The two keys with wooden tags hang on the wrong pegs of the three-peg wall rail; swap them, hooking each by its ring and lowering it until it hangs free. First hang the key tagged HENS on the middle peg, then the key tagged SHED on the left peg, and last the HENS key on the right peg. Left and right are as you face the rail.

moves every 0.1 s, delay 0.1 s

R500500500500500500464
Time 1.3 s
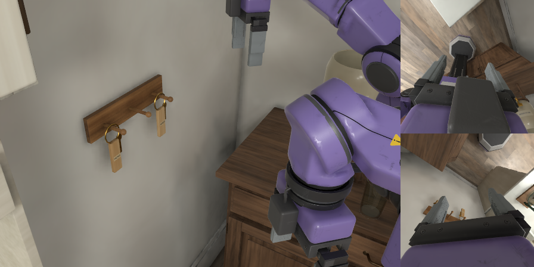C532 R525576444500600500524500403094e579556391 L532604329500600500476500597094e599560280

R499502500501499499500
R496504501501497496500
R492509503503493493500
R488514505504490490500
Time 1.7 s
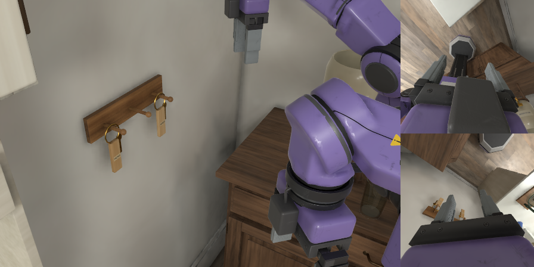C532 R524577444503600502527501404058e578557392 L532603329500600500476500597094e599560280

R483520507507486487500
R480524507510484485500
R477526507515481484500
R476528507519479484500
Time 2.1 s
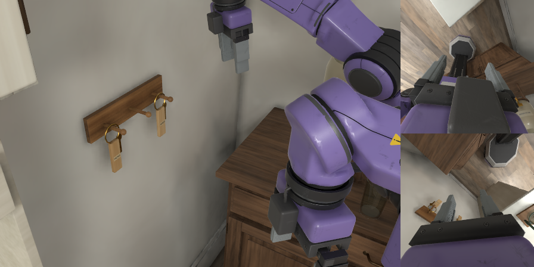C532 R518584447518597514544504410058e571560392 L532604330500600500476500597094e599560280

R476528506524477485500e487513477
R476527504527476486500e498508477
R475525502528476488500e508502479
R475524501529476490500e512499481
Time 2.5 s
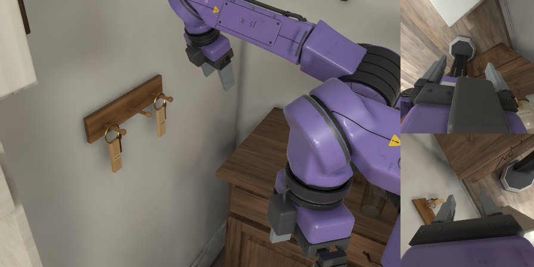C532 R511593449527587542565516426058e568563387 L532604329500600500476500597094e599560280

R475523500529475492500e515496484
R474523498529473494500e517495488
R473522496529472495500e518494492
R473522494528471496500e516493496
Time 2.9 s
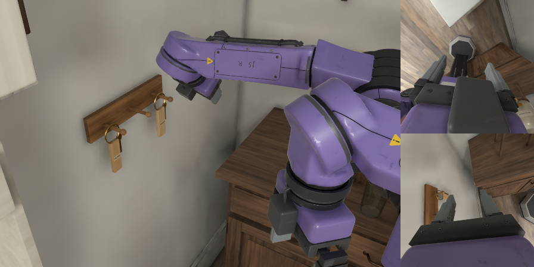C532 R501602449515561578587529460058e573562381 L532604329500600500476500597094e599560280

R473522493527471497500e514493500
R473522492526470498500e511493504
R472523490524469499500e507494508
R472523488523467499500e504496508
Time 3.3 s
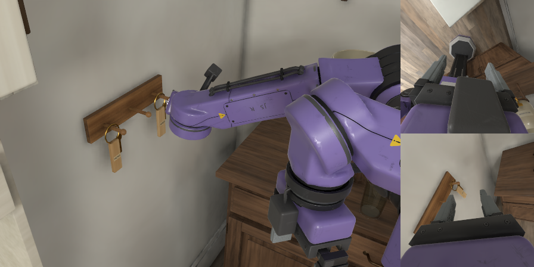C532 R493608447491537592595532496058e576561381 L532604329500600500476500597094e599560280

R473523486522467498500e500498507
R474523485521467498500e496501502
R475524484519468497500e493503502
R476524484517469497500e490503506
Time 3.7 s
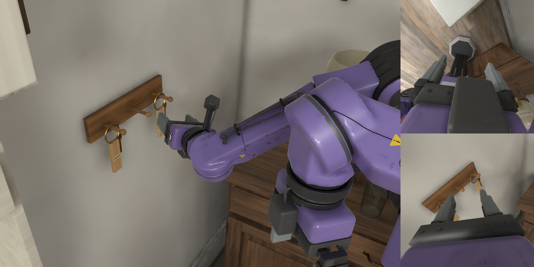C532 R484616443457514589589526539058e576560383 L532603329500600500476500597094e599560280

R478524483515470496500e488502513
R479524483514470495500e486502515
R482522484512473495500e486502518
R485519486511476495500e487503516
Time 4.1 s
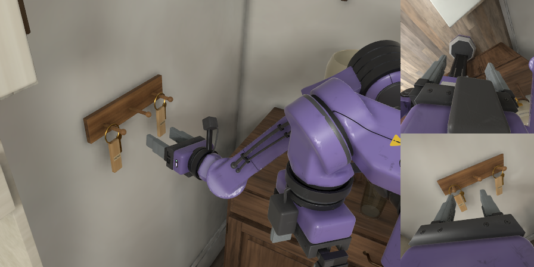C532 R476624437429502570570511570058e572561386 L532604329500600500476500597094e599560280

R489515488508481496500
R492511491506486497500
R495507494504491498500
hold
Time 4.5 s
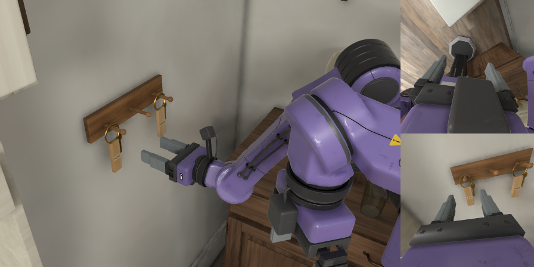C532 R472630432415500553553501585058e568562390 L532604329500600500476500597094e599560280

hold
hold
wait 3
R500498501
hold
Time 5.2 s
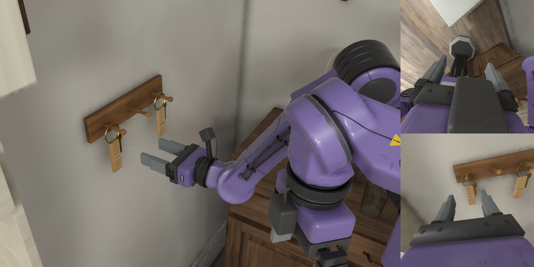C532 R472630432414500552552500586058e567563390 L532604329500600500476500597094e599560280

hold
hold
R500501500
R497503501
R494508503
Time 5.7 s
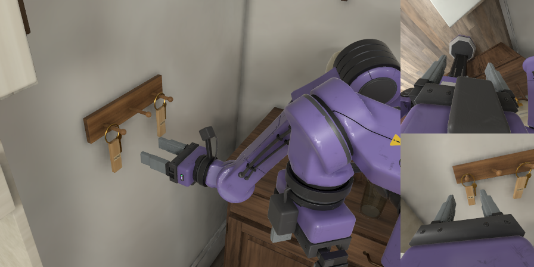C532 R472629433414500552552500586058e568562390 L532604329500600500476500597094e599560280

R488515508
R482524512e472517513
R474533517e464524522
R469539520e460531532
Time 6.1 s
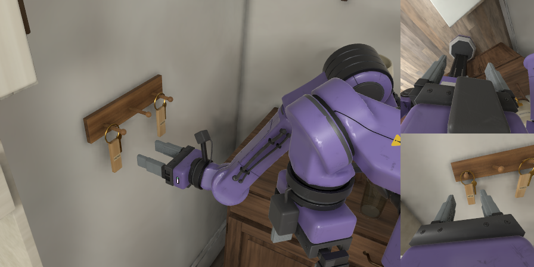C532 R468635435414500552552500586058e559567394 L532603329500600500476500597094e599560280

R464540524e460536536
R462538525
R462530525
R465522523
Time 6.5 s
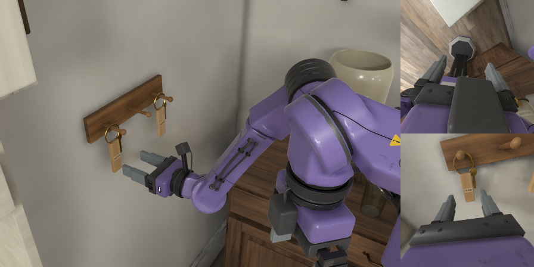C532 R455648443415500552552500585058e547580405 L532604330500600500476500597094e599560280

R469512519
R474506516
R481502511
R488500508
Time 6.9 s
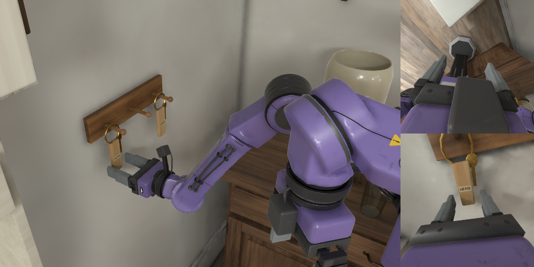C532 R445653450415500552552500585058e542587410 L532604329500600500476500597094e599560280

R494499503
hold
hold
hold
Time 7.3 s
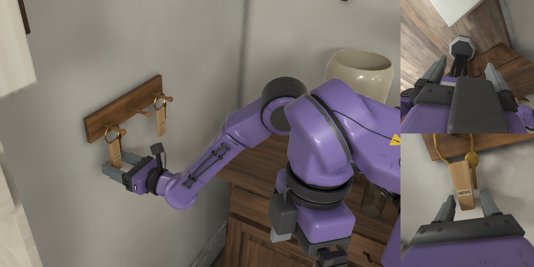C532 R443653451414500552552500586058e542588411 L532604329500600500476500597094e599560280

hold
hold
R500500500
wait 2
R500500499500500500460
R500500500500500500460
R500500500500500500460
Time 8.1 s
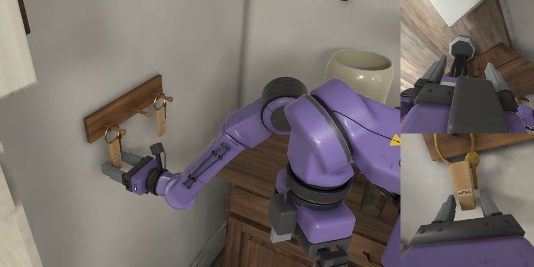C532 R442653451414500552552500586031e542588411 L532604329500600500476500597094e599560280

R500500500500500500469
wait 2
R501498499
R502493499
R508489495
R517487489e510483490
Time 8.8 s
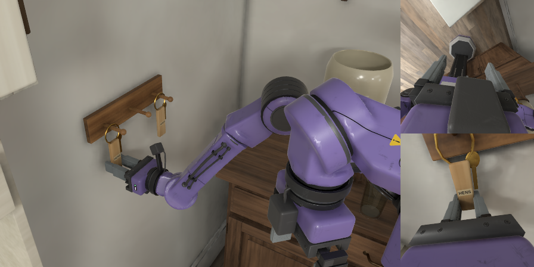C532 R443652451414500552552500586031e543586411 L532604329500600500476500597094e599560280

R529490484e513479485
R539493480e514478482
R544496487e515479486
R544498500e514482502
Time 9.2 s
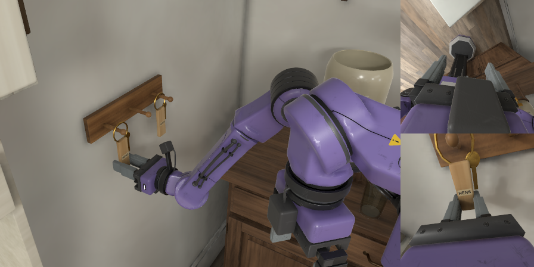C532 R452649446414500551551500586031e547579406 L532604329500600500476500597094e599560280

R540500520e514485520
R536501537e514489539
R529501545e513493541
R521501544e511497537
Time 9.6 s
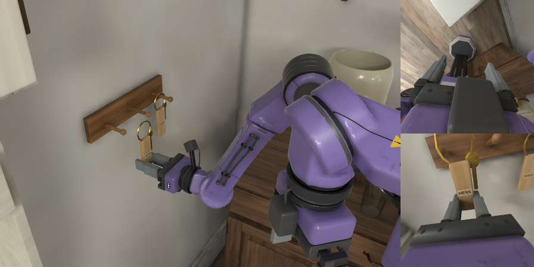C532 R465648450414500552552499586031e551575411 L532604329500600500476500597094e599560280

R511500534e509500531
R502500523e506503526
R498499513e504503519
Re502502511
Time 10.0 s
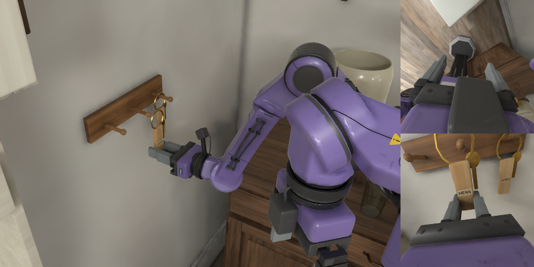C532 R469649463414500552552500586031e555575424 L532604329500600500476500597094e599560280

hold
R500500500
hold
hold
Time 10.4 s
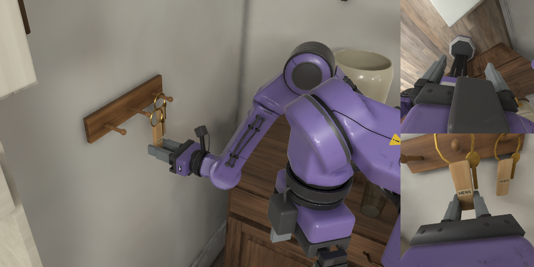C532 R469649464414500552552500586031e555575425 L532604329500600500476500597094e599560280

R496500502
R491500505
R483500511
R476500515
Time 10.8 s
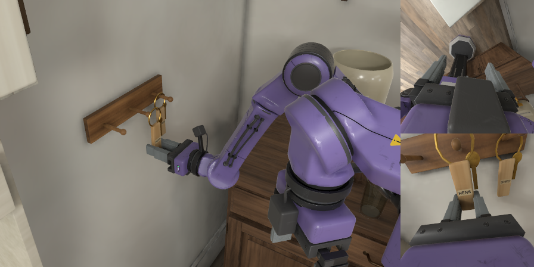C532 R467649466414500552552500586031e554576427 L532604329500600500476500597094e599560280

R472500517
R472502516
R478506513
R485510509
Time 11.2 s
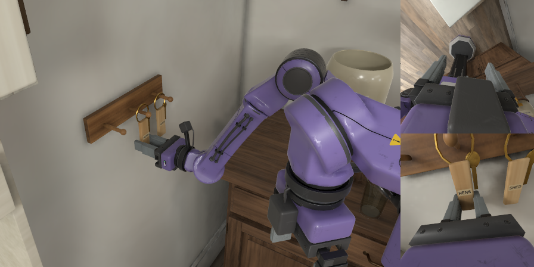C532 R457650472414500552552500586031e552581430 L532604329500600500476500597094e599560280

R493510504
R497508501
R500505500
R500502500500500501527
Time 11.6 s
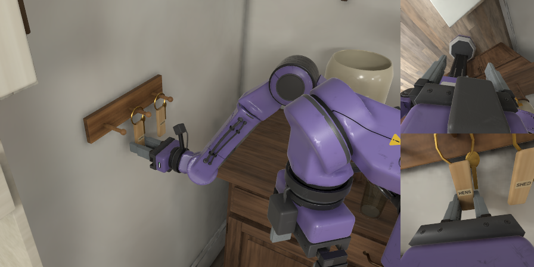C532 R455653473414500552552500586031e550584431 L532604329500600500476500597094e599560280

hold
hold
hold
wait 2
R505500497e500497495
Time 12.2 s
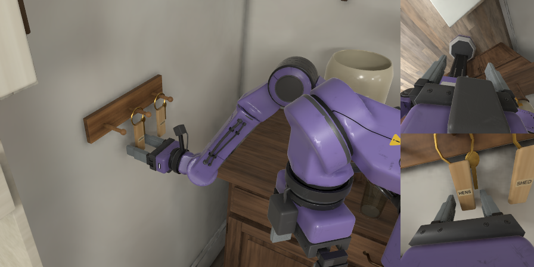C532 R455653473414499552552500586058e549585431 L532604329500600500476500597094e599560280

R511500493
R523500489
R533499487
R541499497
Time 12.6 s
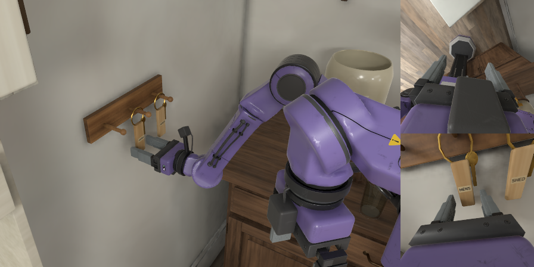C532 R461653470414500552552500586058e551582429 L532604329500600500476500597094e599560280

R542499510500500500500e519487514
R539500530e521492524
R533501544e519497528
R518501550e513503524
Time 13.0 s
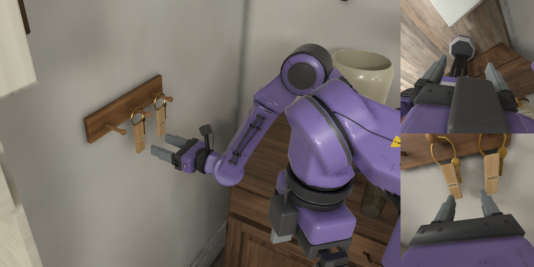C532 R473653474414500552552500586058e556578432 L532604329500600500476500597094e599560280

R503501548e507508521
R487500538e504513521
R478500529e506516525
R478500519e506514522
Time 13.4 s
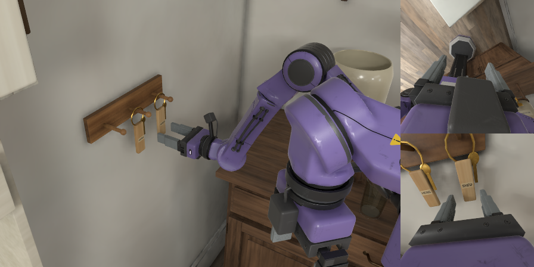C532 R473653491414500552552500586058e559582442 L532604329500600500476500597094e599560280

R484500512
R492499506
hold
R499499499
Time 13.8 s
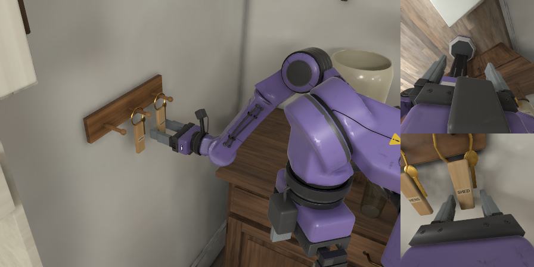C532 R469653494414500552552500586058e560584446 L532604330500600500476500597094e599560280

hold
hold
hold
R500500500500500500460
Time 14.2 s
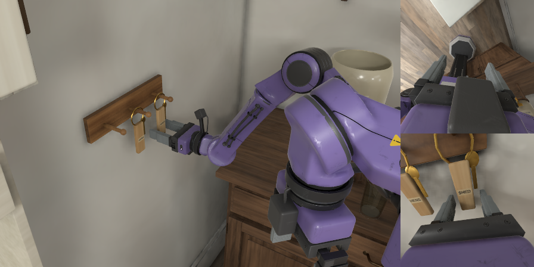C532 R469653494414500552552500586058e560584446 L532604329500600500476500597094e599560280

R500500500500500500460
R500499500500500500460
R500500500500500500469
hold
hold
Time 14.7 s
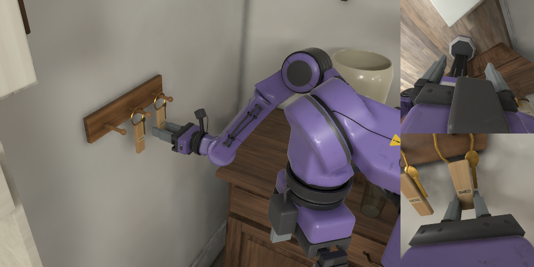C532 R469653494414500552552500586031e560585446 L532604329500600500476500597094e599560280

R501497499
R502492498
R509488494
R519487488
R529490481
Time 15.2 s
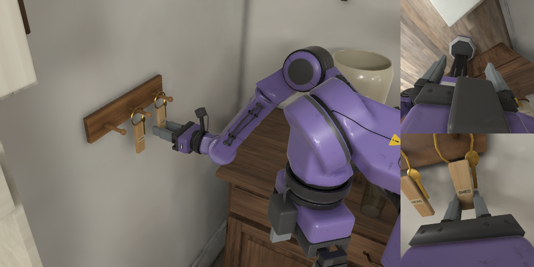C532 R469651494414500552552500586031e561583446 L532604330500600500476500597094e599560280

R536494474
R531497467
R518499459e500486481
R499499453e492492480
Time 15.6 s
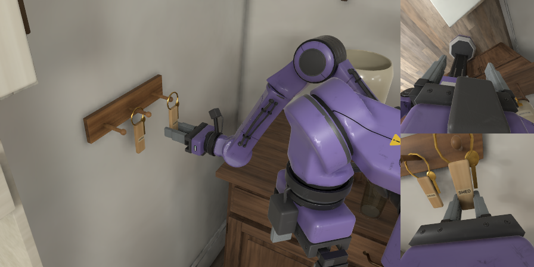C532 R481649484414500552552500586031e565574440 L532603329500600500476500597094e599560280

R481500447e485498479
R470500443e482502479
R466500441e480505478
R466500441e479506477
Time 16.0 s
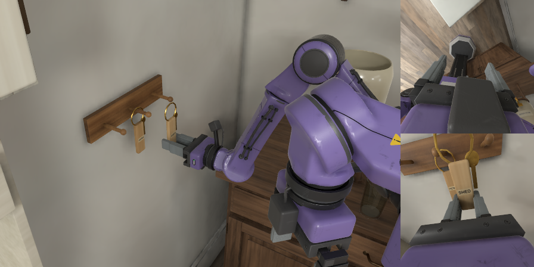C532 R476649469415500552552500585031e561574435 L532604329500600500476500597094e599560280

R466499442e479507476
R467500449e480509478
R469500458
R473500472
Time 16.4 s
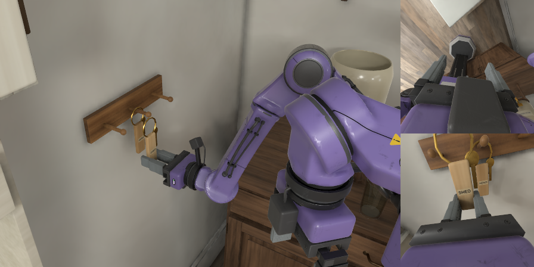C532 R465649450415500552552500585031e554577427 L532604329500600500476500597094e599560280

R479500486
R487500496
hold
hold
